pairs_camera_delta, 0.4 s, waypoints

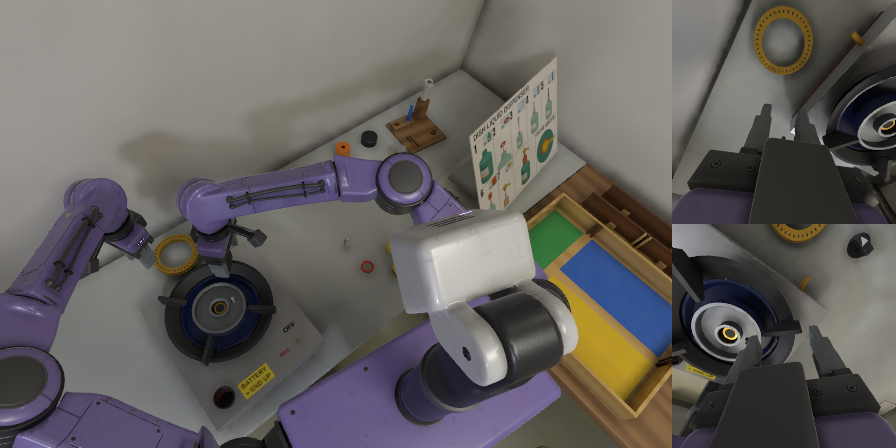R -234 70 869, -5 51 86, 10 -85 51, 66. L -415 70 867, -4 52 86, 90 40 -19, 34. Base. Camera 950, 5 -51 -86

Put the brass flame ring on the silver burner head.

R: position x=+65 y=-77 z=-6 rotation rx=-0.4 ry=+9.5 rz=+21.5 grip=-13 | L: position x=+46 y=-5 z=+83 rotation rx=+0.3 ry=-2.7 rz=-4.5 | base forward=+0 left=+0 turn_left=+0.0
